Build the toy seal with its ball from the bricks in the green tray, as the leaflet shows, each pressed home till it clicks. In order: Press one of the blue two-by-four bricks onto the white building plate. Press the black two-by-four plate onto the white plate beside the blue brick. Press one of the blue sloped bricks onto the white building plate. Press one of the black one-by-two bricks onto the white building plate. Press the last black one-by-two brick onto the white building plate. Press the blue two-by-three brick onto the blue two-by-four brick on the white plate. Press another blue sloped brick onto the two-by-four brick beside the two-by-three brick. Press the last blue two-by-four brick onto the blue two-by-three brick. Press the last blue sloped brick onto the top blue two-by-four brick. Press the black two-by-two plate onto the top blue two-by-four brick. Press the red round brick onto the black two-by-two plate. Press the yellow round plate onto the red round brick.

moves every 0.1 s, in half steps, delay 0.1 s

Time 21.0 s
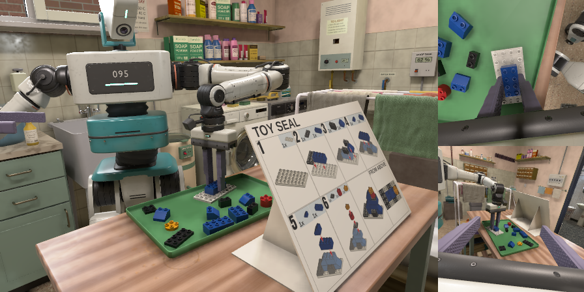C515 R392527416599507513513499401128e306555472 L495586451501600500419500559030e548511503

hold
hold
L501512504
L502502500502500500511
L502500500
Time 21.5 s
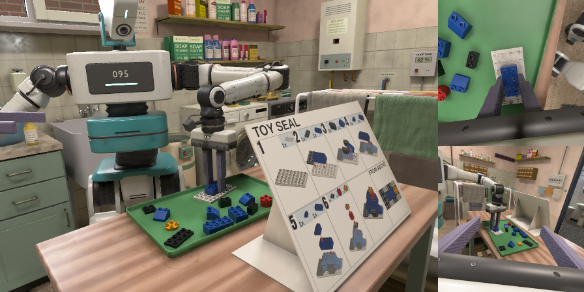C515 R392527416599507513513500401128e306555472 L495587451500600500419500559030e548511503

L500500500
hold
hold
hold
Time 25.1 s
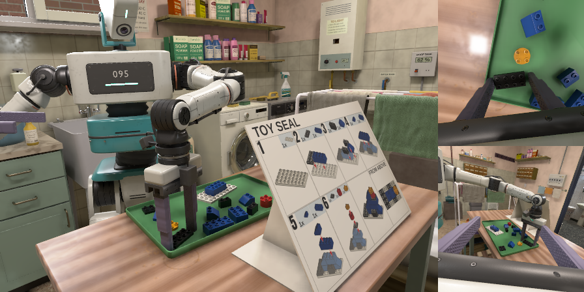C515 R392527416599507513513500401128e306555472 L476590391500600500551500586073e507514459

L502504500
L502500500500500500460
L502500500500500500460
L502500500500500500460
hold
L500500500
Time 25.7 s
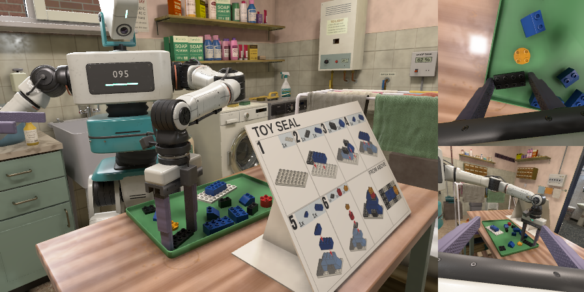C515 R392527416599507513513500401128e306555472 L476590392500600500551500586073e507514460

L500500500500500500490
L500500500500500500490
L500500500500500500490
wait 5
L500482500
L499466504500496500500
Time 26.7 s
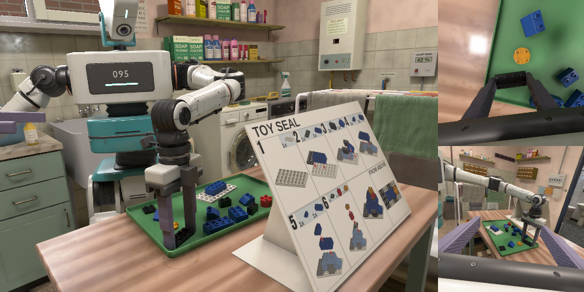C515 R392527416599507513513500401128e306555472 L476589391500600500551500586062e507514460

L504456523500480500500
L510456544502464500500
L516464560502450500500
L514476568502442500500
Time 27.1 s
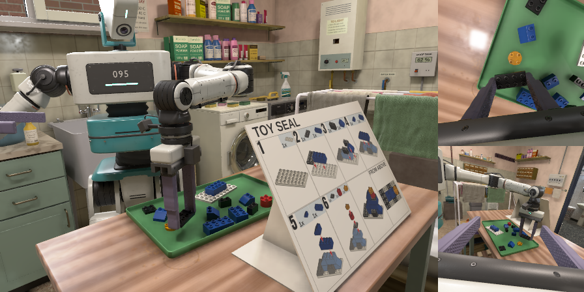C515 R392527416599507513513500401128e306555472 L478580400500600500528500596062e517509464

L516484570502440500500
L516488570502440500500
L516492570502440500500
L516496570502440500500
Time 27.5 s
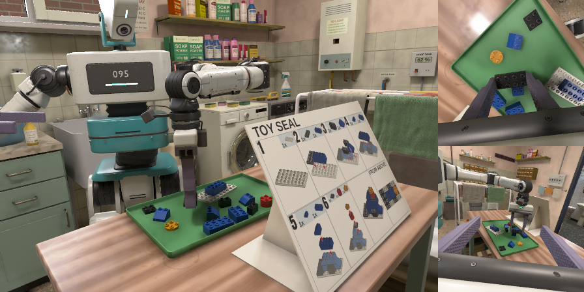C515 R392527416599507513513500401128e306555472 L482577415500600500482500598062e529508474

L516500570502440500500e543492544
L516502570502440500500
L516504568502440500500
L516510568502440500500
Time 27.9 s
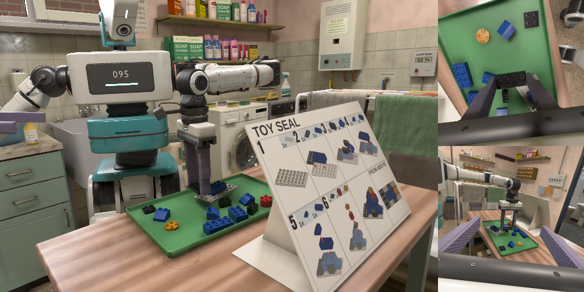C515 R392527416599507513513500401128e306555472 L485577429500600500445500584062e536507482

L514518557502448500500
L510524544500460500500
L504528525500478500500
L501530508
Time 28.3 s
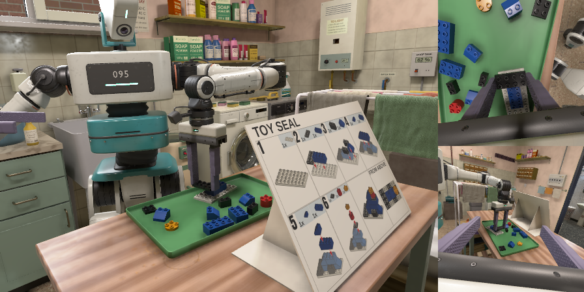C515 R392527416599507513513500401128e306555472 L488582441500600500419500559062e543509492

L500524500
L500518498
L500510500
L500504500
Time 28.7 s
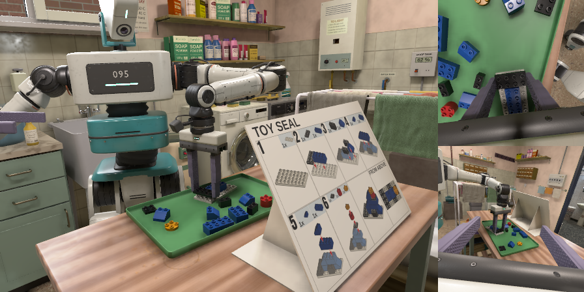C515 R392527416599507513513500401128e306555472 L488586441500600500419500559062e542511492

hold
hold
L502502502
hold
L502504500
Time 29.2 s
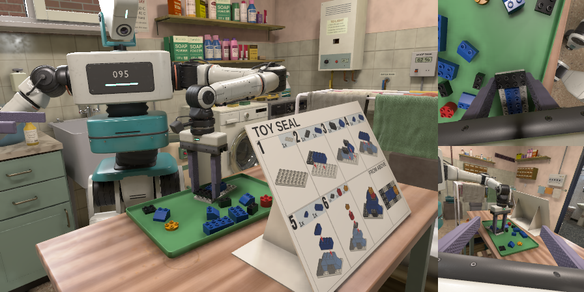C515 R392527416599507513513500401128e306555472 L488586441500600500419500559062e543511492

L500506500
L500510500
L500512500
L502514502502500498500
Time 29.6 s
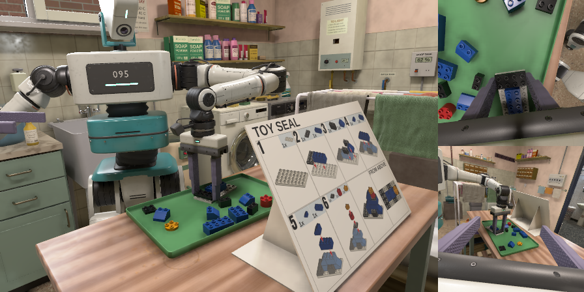C515 R392527416599507513513500401128e306555472 L488588441500600500419500559062e543512492

L501520504
L501528506
L503534509504500501500
L503534509
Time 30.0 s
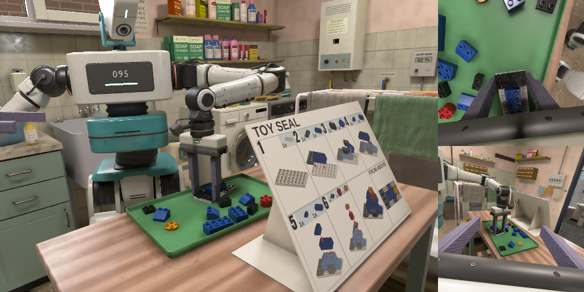C515 R392527416599507513513499401128e306555472 L488588441501600500419501559062e542512492

hold
hold
L501516504502500500500
L500504502502500500511
L500500500
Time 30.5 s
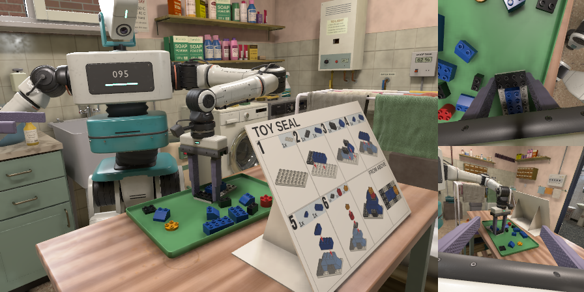C515 R392527416599507513513500401128e306555472 L488588441500600500419500559062e542513492

hold
L500500500500500500500
hold
hold
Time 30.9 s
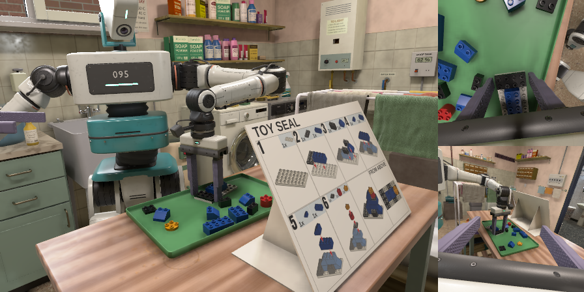C515 R392527416599507513513500401128e306555471 L488588441500600500419500559073e542512492

L500496500
L500474500
L501450496500504500500
L503444482500518500500
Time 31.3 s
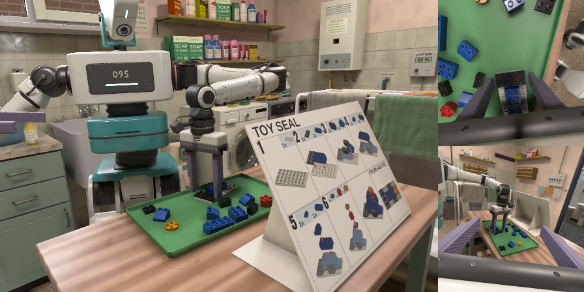C515 R392527416599507513513500401128e306555471 L488584441500600500419500559073e543512492

L508452465500534500468e491474482
L511470451500548500500e486480475
L512488445500556500500
L512502441500558500500
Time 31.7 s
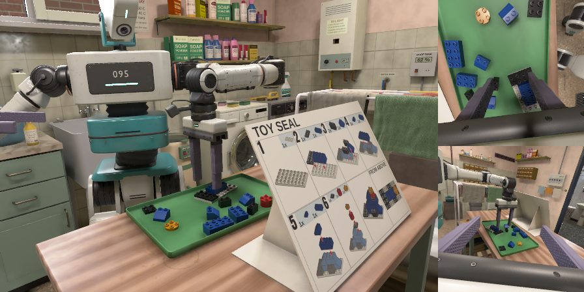C515 R392527416599507513513500401128e306555472 L490575431500600501444500583073e540507487

L512512441500558500500
L512518443498556500500
L511522447498552500500
L507524461498540500500
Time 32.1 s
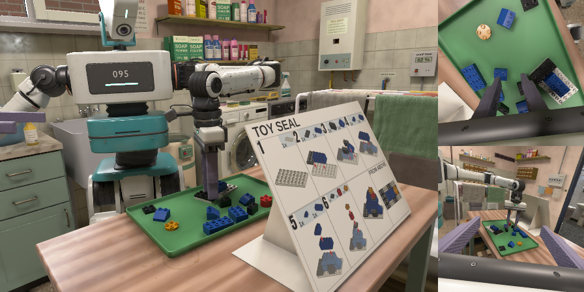C515 R392527416599507513513500401128e306555472 L493579419500600501483499599041e535508480

L505524474498526500500
L504514489498512500500
L501504496
L500502500
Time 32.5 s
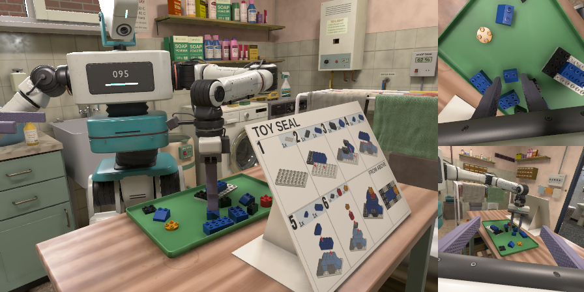C515 R392527416599507513513500401128e306555472 L493582415500600500495500600041e533510479

L500502500500500500500
hold
L500502500
L500516500
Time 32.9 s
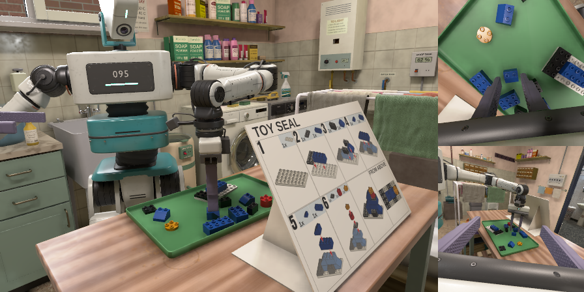C515 R392527416599507513513500401128e306555472 L493582415500600500495500600041e533510479

L500530500
L502528500
L500518500
L500510500
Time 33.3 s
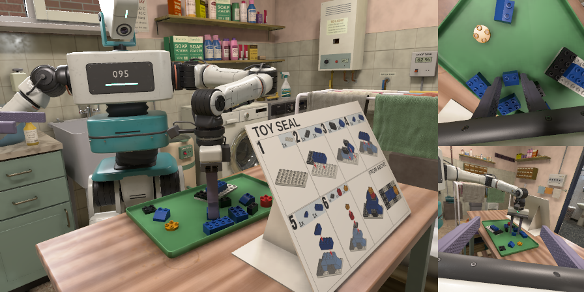C515 R392527416599507513513500401128e306555472 L494588415500600500495500600041e533512478

hold
L500500500
L500498500500500500460
hold
L500500500
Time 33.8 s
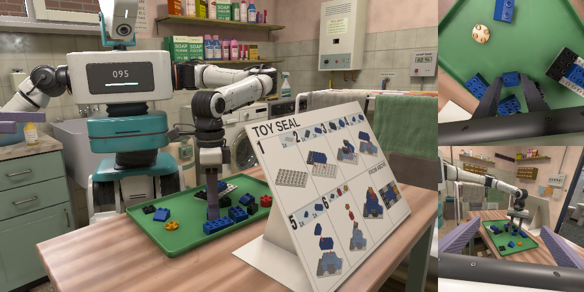C515 R392527416599507513513500401128e306555472 L494588415500600500495500600041e533513478

hold
hold
hold
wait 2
L500486500
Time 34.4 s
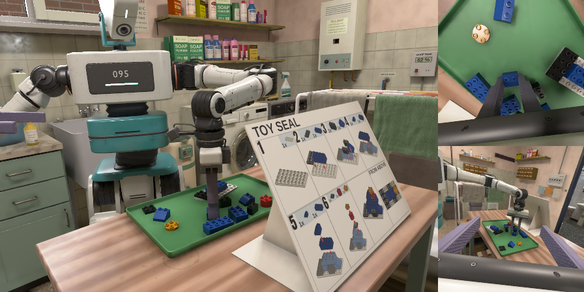C515 R392527416599507513513500401128e306555472 L494588415500600500495500600030e533513478

L501470504500498500500
L505458527500486500500
L511454555500470500500
L517462578500458500500
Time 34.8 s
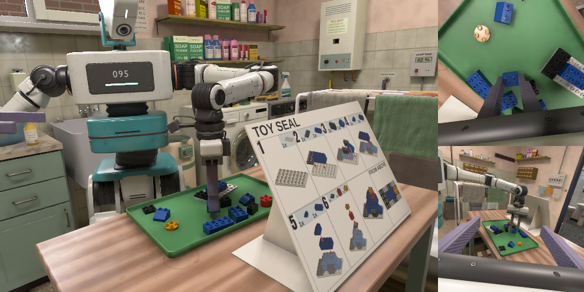C515 R392527415599507513513500401128e306555472 L494581419500600500488500599030e537509483

L519476591502450500500e545484567
L519486597502446500500
L519492599504446501500
L521498599504446501500
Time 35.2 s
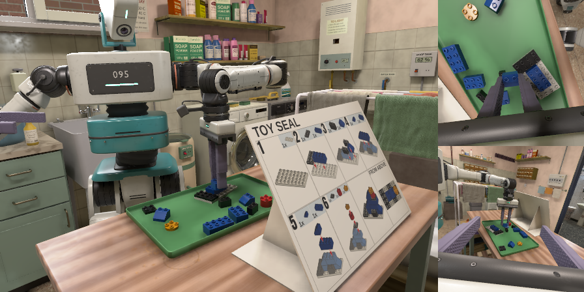C515 R392527416599507513513500401128e306555471 L498576439500600499451501587030e547507500

L520504595502448500500
L516512582502454500500
L511520563502464500500
L506528534502480500500
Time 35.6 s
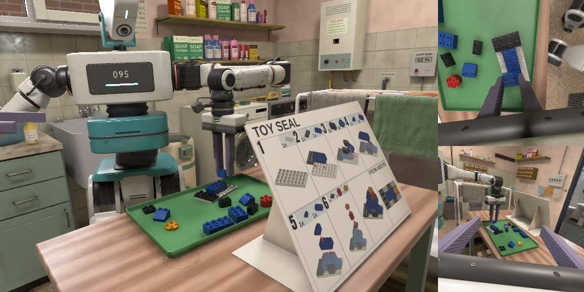C515 R392527416599507513513500401128e306555471 L502578458500600500423500564030e551508517

L502530511
L500524500
L500518500
L500510500
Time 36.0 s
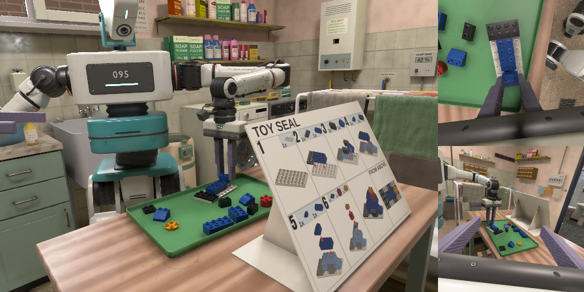C515 R392527416599507513513500401128e306555471 L503583461500600501420499559030e552510518

hold
hold
L499502496
L497504493
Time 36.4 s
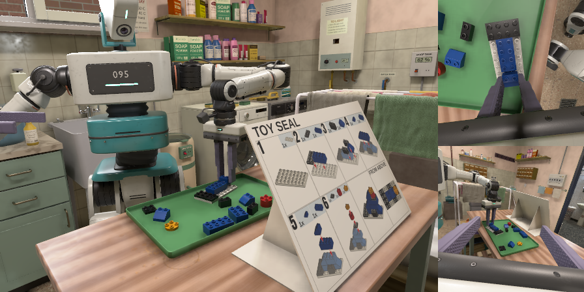C515 R392527416599507513513500401128e306555471 L503584461500600501420500560030e552510518

L499504496
L500506500
L500508500
L500510500
